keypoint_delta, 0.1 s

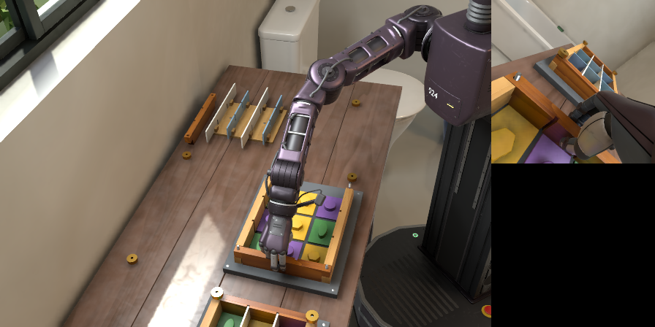R 10 1026 797, -1 100 -2, -32 -2 -95, 13, tips 12 26 104, 19 51 106, 5 52 105, -9 36 47, -19 36 42. Base. Camera 1076, -5 67 74, 100 7 0

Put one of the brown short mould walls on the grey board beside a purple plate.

R500500500501501504498501496t500498500i500502500m500502500r500500500l500500500 B500500500
